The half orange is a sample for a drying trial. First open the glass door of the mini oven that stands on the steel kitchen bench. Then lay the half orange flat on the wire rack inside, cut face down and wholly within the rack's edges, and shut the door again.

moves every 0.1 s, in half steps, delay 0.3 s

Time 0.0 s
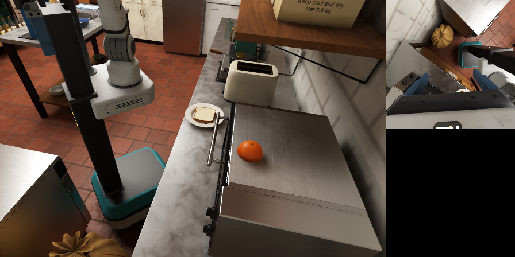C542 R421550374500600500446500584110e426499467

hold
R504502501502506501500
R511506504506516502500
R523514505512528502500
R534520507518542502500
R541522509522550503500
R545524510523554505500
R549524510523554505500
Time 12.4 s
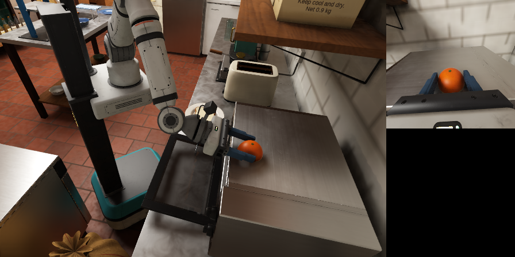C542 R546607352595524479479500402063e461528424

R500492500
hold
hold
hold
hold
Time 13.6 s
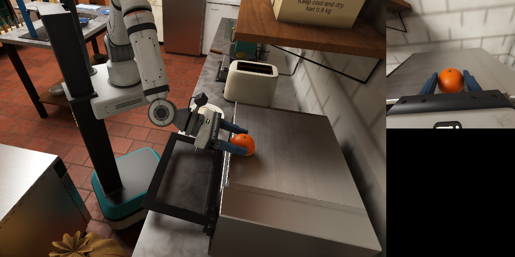C542 R538603355595524479478500402062e456523427

R490576539
R521592528
R543594518500500500500
R559586506
R571578502
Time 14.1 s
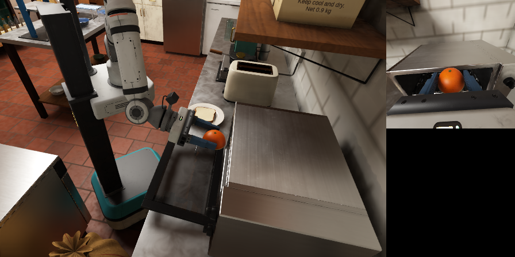C542 R523613366595524479479500402062e450521427

R575564497
R576548493
R570528491
R564516489
R554510488
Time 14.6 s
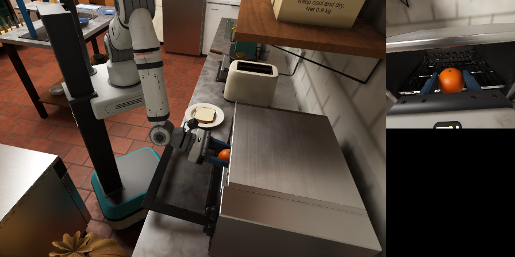C542 R539635368595524479479500402062e465538417

R543512491
R527512494
R513514498500500500518
R504508499
hold
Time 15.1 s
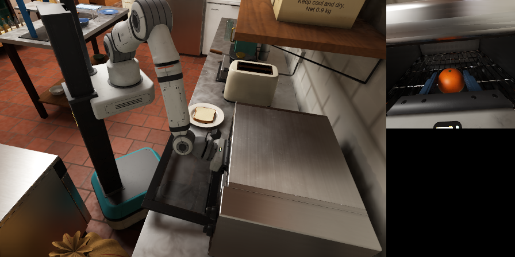C542 R556641365595524479479500402062e475547416

R500502500
hold
R500500500
hold
hold
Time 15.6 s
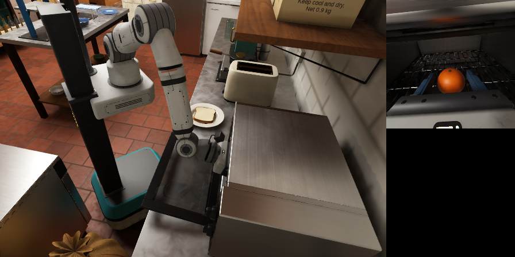C542 R558643365595524479479500402081e476549416

hold
R482496503500500500516
R462490509
R434484515
R414482519499500497500
R402486519
R397490521501500498500
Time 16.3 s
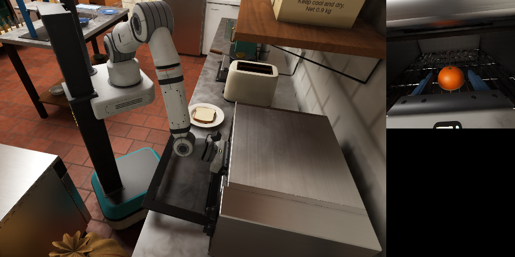C542 R555643365595524479479500402086e474547416

R394496523501500498500
R394502523499500497500
R394510523499500496500
R396514523
R396520523499500497500
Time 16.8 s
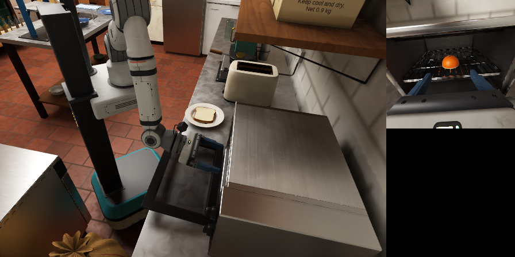C542 R527639371595522479478500402096e459539414

R396526523499500497500
R398532522
R403538521499498496500
R407548523499498496500
R412558520499500496500
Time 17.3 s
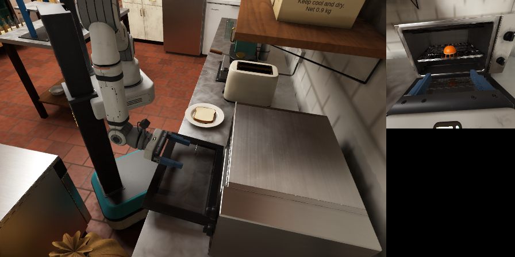C542 R498643378596519478477500403096e440541407

R429570517499500496500
R450578511500498494500
R488568505498498493500
R520550498497498495500
R540530494499498497500
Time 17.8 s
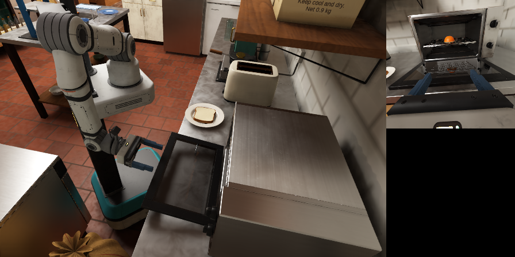C542 R474658384596515478478500403096e418556398

R543514491
R538504491
R531502495
R516502497
R504500499
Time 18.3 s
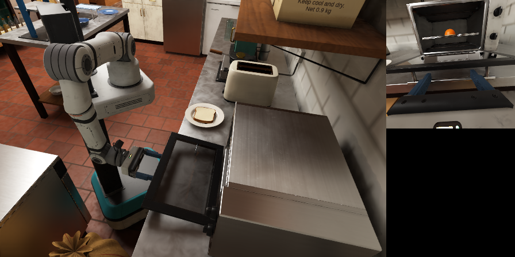C542 R479669383597510480480500402096e422570392

hold
hold
R500482500502500507500
R502460501504498514500
R506434500505498523500
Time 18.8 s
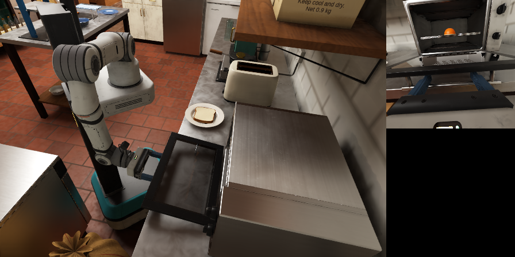C542 R483670382597511480479500402096e426571392

R515416499505496529500
R525404495507496532500
R533402494507498530500
R545404491507498530500
R554410490505498529500
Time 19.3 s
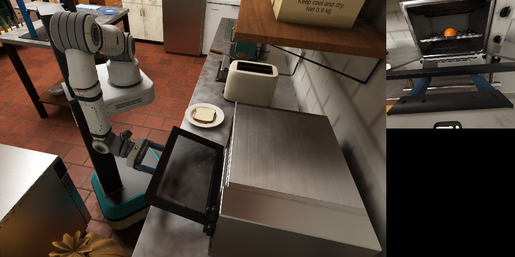C542 R484657382595527482481501402097e429549401

R563416487504498527500
R572422485505500525500
R579430483503500522500
R583440483502500520500
R581454482503502518500
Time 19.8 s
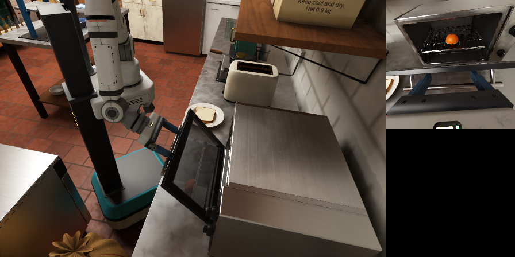C542 R497632379583554487482503402096e440518428

R572466485502502513500
R554478490499502508500
R538486491500500506500
R530492493501500504500
R525494493499500504500
